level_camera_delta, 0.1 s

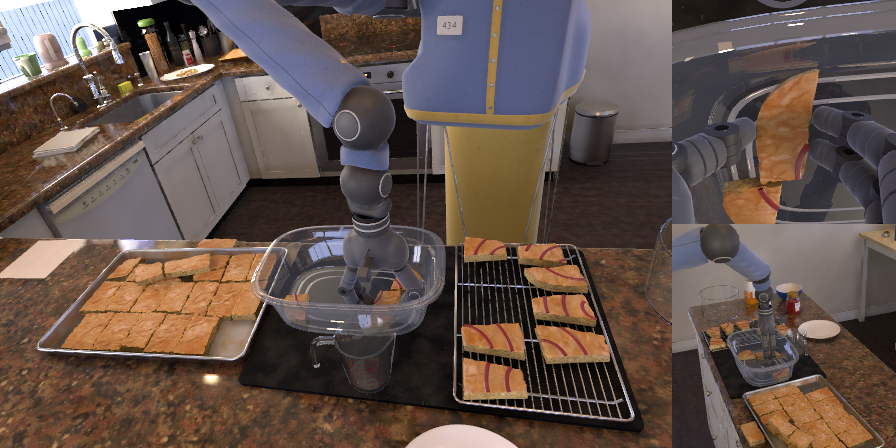R -1 579 579, 1 100 0, -94 1 35, 45, tips 0 -35 177, 15 33 178, -15 32 178. Base. Camera 615, -9 55 83, 99 15 0

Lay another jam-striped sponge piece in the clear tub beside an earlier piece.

R499496500495500486505t500497500i500503500m500504500 B500500499
